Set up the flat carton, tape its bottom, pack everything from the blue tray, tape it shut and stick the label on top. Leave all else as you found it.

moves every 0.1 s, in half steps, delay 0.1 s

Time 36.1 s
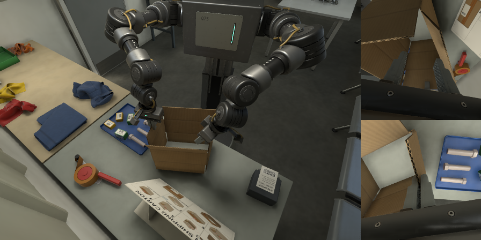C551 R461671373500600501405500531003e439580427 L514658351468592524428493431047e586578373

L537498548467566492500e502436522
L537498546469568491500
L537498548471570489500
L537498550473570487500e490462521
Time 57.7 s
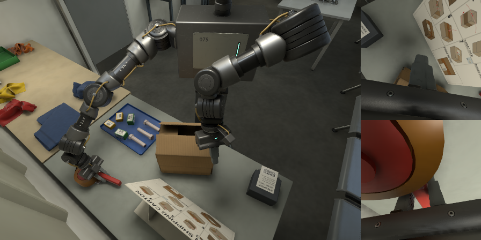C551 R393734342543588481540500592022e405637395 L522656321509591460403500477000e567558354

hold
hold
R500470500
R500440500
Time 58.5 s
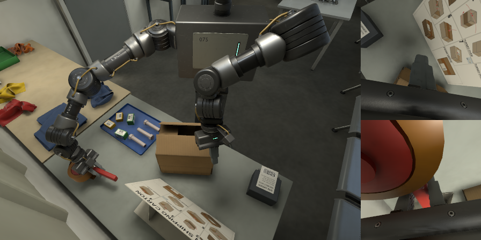C551 R392716342543588481540500591022e395624402 L522656321509591460403500477000e567558354

hold
R498498498
hold
hold
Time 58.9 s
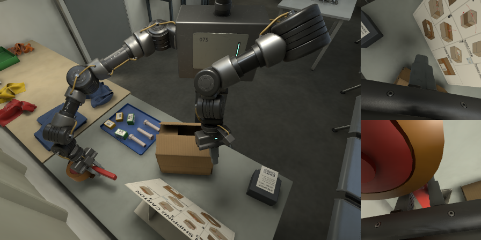C551 R392715342544588481540500592022e394622403 L522656321509591460403500477000e567558354

hold
R502496502500500504500
hold
hold
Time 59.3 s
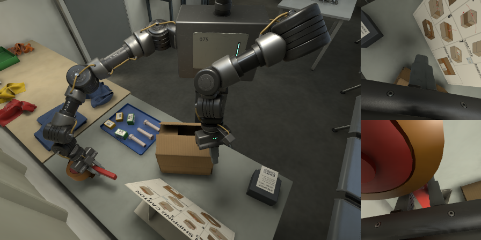C551 R393715343543588481540500592022e394622403 L522656321509591460403500477000e567558354

hold
R500492500 L502494502
R500478500e500478498 L502482500e500482500
R500462500e500462498 L502466500e500466500
R500456500e500456498 L502460500e498460498
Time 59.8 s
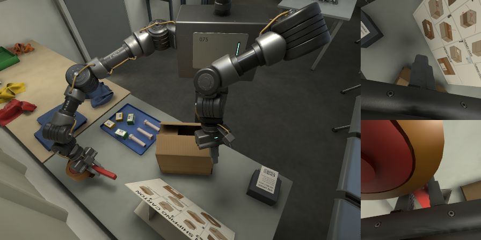C551 R392714343543588481540500592022e394620404 L522654321509591460403500477000e567557355

R502466502e500466500 L504468502e500470500
R500480502e498480502 L502482502
Re498494502
hold
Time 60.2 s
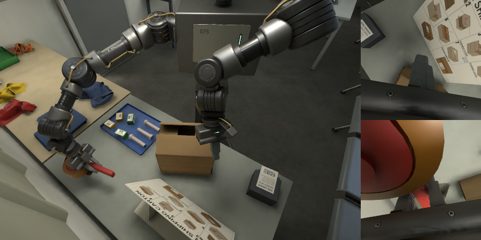C551 R393707343543588481540500592022e394614403 L522648321509591460403500477000e567550354

hold
hold
hold
R530454481485508490500
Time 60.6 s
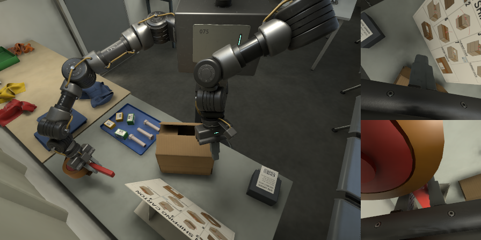C551 R392707342543588481540500592022e394614404 L522648321509591460403500477000e567551354

R559410460470516479500
R568382451461520474500
R569378455459520473500e463490601
R569376453457520471500e472492590
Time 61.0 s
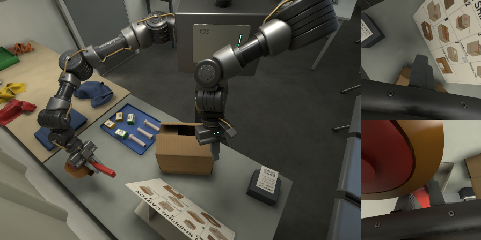C551 R402694336551578463549509587022e387612417 L522648321509591460403500477000e567551354

R570378451457520471500e482498574
R570378451457520471500e488502557
R569376453457520471500e493506546
R567378455459520471500e497508528
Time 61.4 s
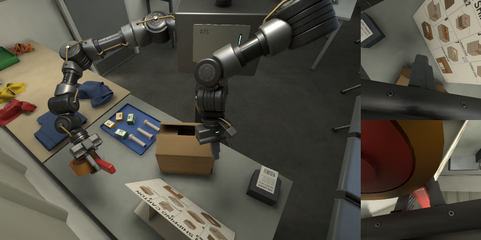C551 R416669326557551436564521574022e382611432 L522648321509591460403500477000e567550354

R567376455459522469500e501514512
R565376457459520469500e504520498
R565376459457520471500e507526487
R565378459457520471500e513536471
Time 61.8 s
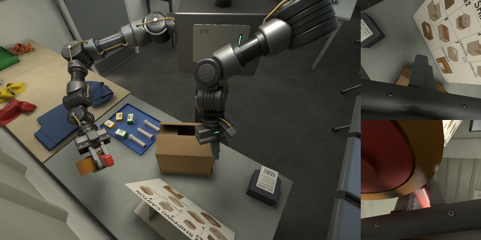C551 R430645317554518418578524557022e382614435 L522648321509591460403500477000e567551354

R565378459459520471500e521546456
R563382460459520471500e528552443
R560380464459520471500
R560382466459520471500 L502500500
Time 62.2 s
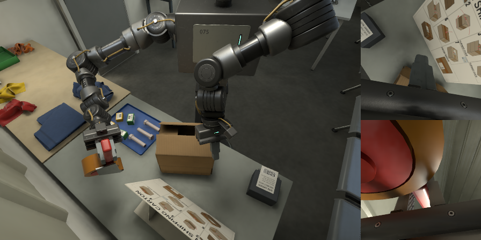C551 R443620309542482411590520538022e386623427 L522648321509591460403500477000e567551354

R556388468463520472500
R538428480476514481500
hold
R502496502
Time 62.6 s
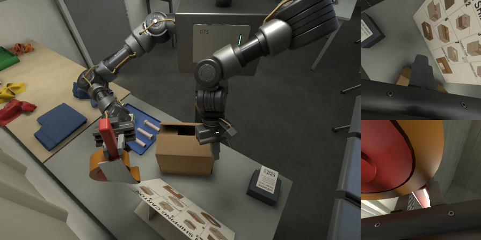C551 R454600302524454414597510522022e398635411 L523648321509591460403500477000e567551354

hold
hold
hold
R506498499498500500500
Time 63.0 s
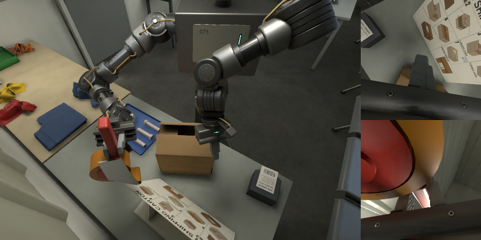C551 R453600303524454414597510522022e398635411 L522648321509591460403500477000e567551354

R508498497
hold
hold
hold
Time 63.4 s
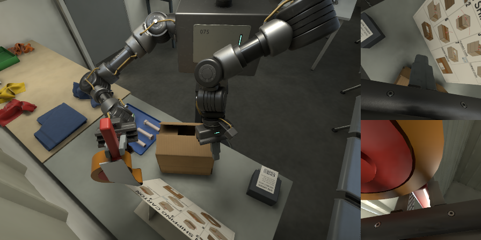C551 R454600302524453415597509522022e399636411 L522648321509591460403500477000e567551354

R502496500
hold
hold
B500500494
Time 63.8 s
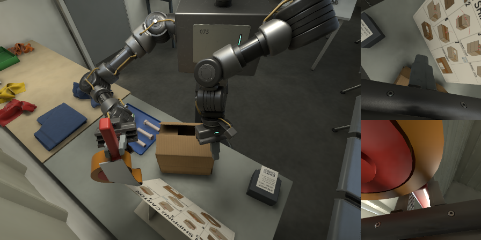C551 R454600302524453415597509522022e399636410 L522648321509591460403500477000e567551354

B500500485
B500500474
R496498504 B501500464
R495498506 L496498504 B501500455
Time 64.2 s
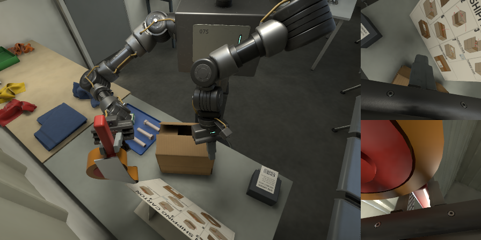C551 R448600305520453414598509518022e397636416 L517648322507591460402500481000e563551353

B501500446
B500500439
B501500432
R500496504 L500498504 B501500427
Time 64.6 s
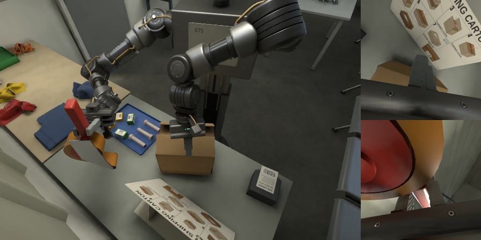C551 R425600321507454412600509503022e392636438 L496648327501591460400500496000e546551351

B501500423
B500500420
B500500418
R504496502 B501500416
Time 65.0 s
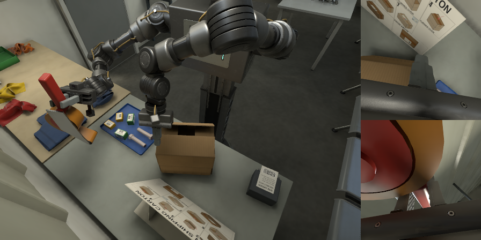C551 R398600350487454412598509481022e391636471 L468648339493591460402500518000e522551352

B501500418
B501500420
B500500422
R504496498 B500500427
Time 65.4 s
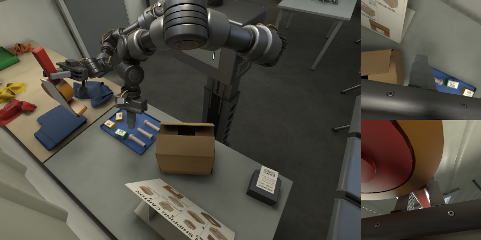C551 R376600387467454418590509458022e398636507 L441648360483591463409500541000e497551359

B500500435
B501500441
B501500449
L502500496 B500500458
